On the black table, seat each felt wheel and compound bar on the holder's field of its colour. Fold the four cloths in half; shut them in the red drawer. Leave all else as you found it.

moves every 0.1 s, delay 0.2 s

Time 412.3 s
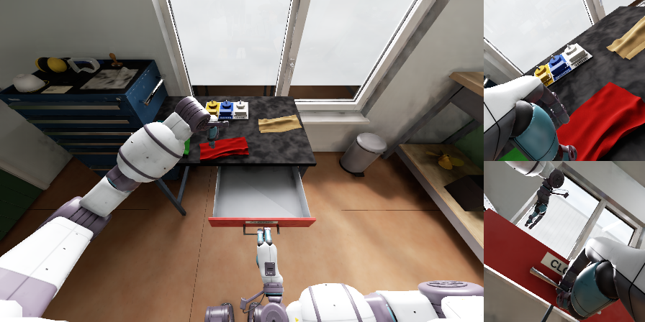C552 R519672295500557582500418557000t522551652i529565653m506563653e628624240 L466628387499600500501500400040t521472653i530412655m506412655e385611286 E500552

R499498492
R499498492
R500498492
R500498492
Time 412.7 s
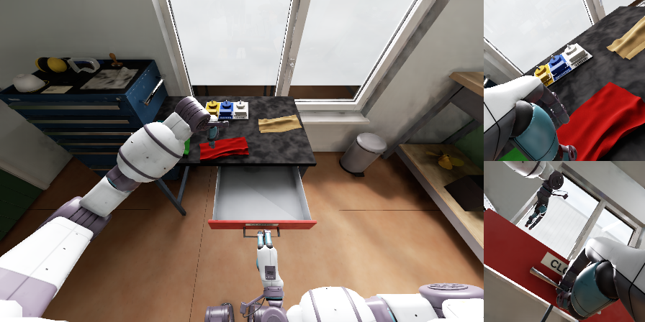C552 R519672292500557582500418557000t522551652i529565653m506563653e628625239 L466628387499600500501500400040t521472653i530412655m506412655e385611286 E500552

R500498492e500500500
R500498492
R500498492
R499499492
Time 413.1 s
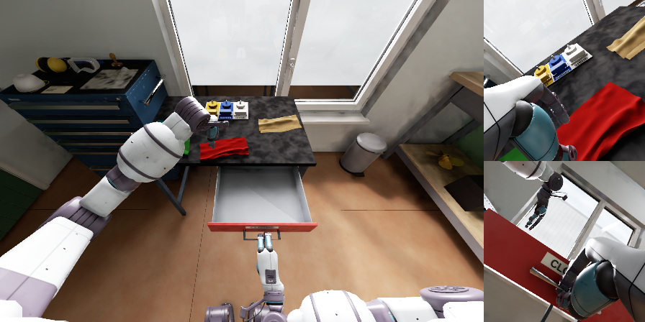C552 R519672290500557582500418557000t522551652i529565653m506563653e628625238 L466628387499600500501500400040t521472653i530412655m506412655e385611286 E500552

R500500499
R500499500
R500498499
hold
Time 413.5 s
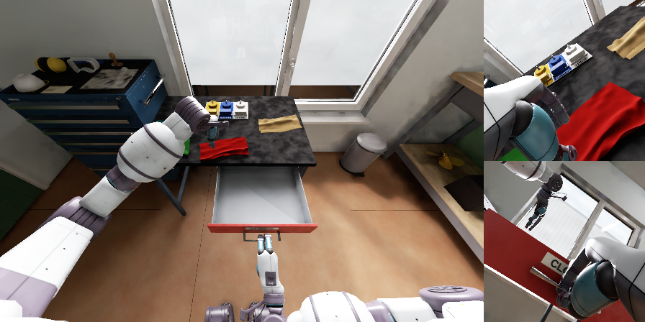C552 R519672289500557582500418557000t522552651i529566654m506563654e628625238 L466628387499600500501500400040t521472653i530412655m506412655e385611286 E500552

hold
hold
Rt503519492i500486494
Rt501509497i500494498m500497499
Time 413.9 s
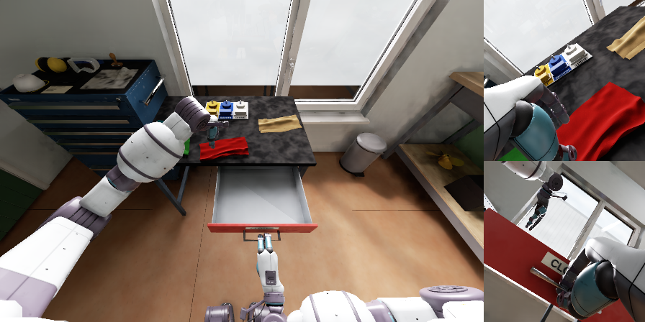C552 R519672289500557582500418557000t522552651i529566654m506562653e628625238 L466628387499600500501500400040t521472653i530412655m506412655e385611286 E500552

Rt500499500i500501500m500501500
hold
R500498499
Rt500500499i500501500m500501500
Rt500500499i500502499m500502499
Rt500495500i500506500m500507500
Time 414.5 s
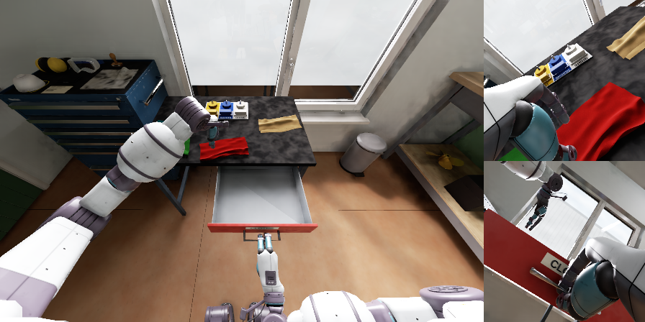C552 R519672289500557582500418557000t521549652i529567654m506564654e628625238 L466628387499600500501500400040t521472653i530412655m506412655e385611286 E500552

R500500499t500489501i500510501m500511500
Rt500483501i501513501m500517500
Rt500487501i501510501m500514501
Rt500494500m500508500
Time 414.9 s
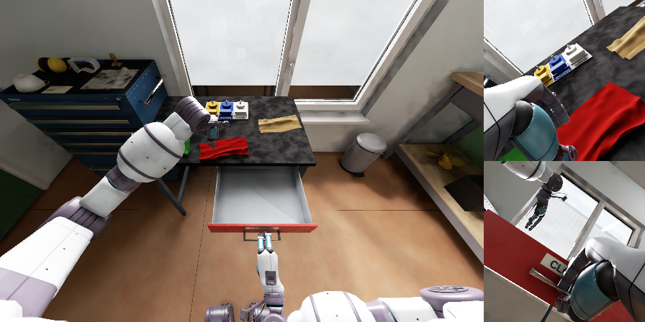C552 R519672289500557582500418557007t521544652i529573654m506571654e628625238 L466628387499600500501500400040t521472653i530412655m506412655e385611286 E500552

hold
Rt500501500i500501500m500500501
Rm500500501
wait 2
R500498497t500497500i500503500m500502499 Lt500502500i500498499m500498500
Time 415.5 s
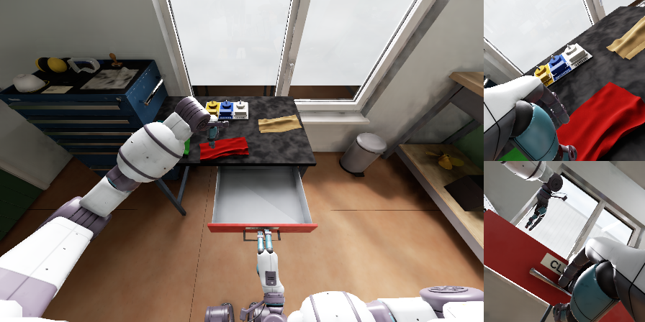C552 R519672289500557582500418557030t521533653i530583655m506584655e628625238 L466628387499600500501500400040t521472653i530412655m506412655e385611286 E500552

R500495494t500494500i500506500m500506499 L499500499m500497500
R500491489t500493500i500507500m500507500 L498500498500499500500t500502500i500498500
R499486485 L498501498
R499477486498500501500 L498501497500499500500
R499470491496500501500e508494499 L497501497500499500500
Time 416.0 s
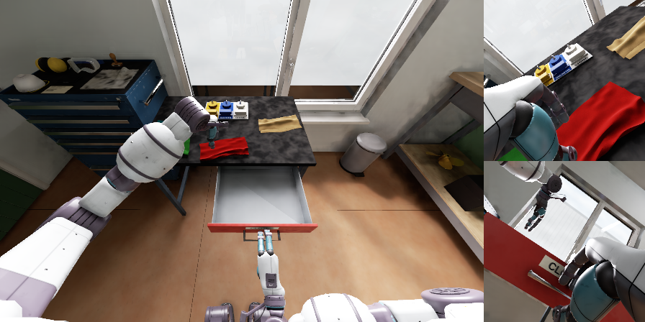C552 R519670287500557582500418557040t521528653i530588655m506588654e628625237 L465628386499600500501500400044t521474653i530410654m506409655e385611286 E500552

R499465498494500500500e508492503 L496501497500498500500
R498464503494500500500e507493505 L496502497
R497465509494500500500e505494506 L496501496500498500500
R497468513495500500500e503495509 L496501496
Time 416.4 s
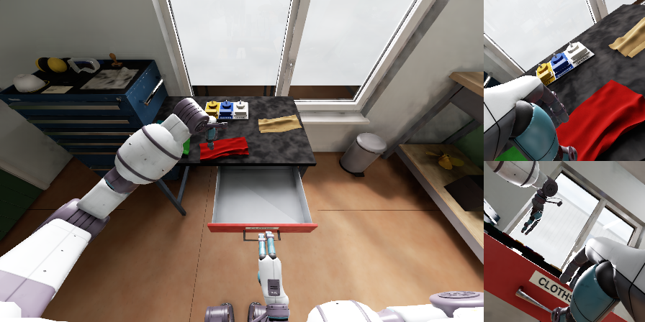C552 R519659283500562579500421562044t521526653i530590655m506591655e631622236 L464628385499600500503500400045t521474653i530409655m506409655e384612285 E500552

R496475519493499500500e502495512 L497500496500498500500
R496483523491499500500e502495515 L496501497
R496488526491499500500e500495518 L496502497500498500500
R496488529492499500500e499494521 L496501497
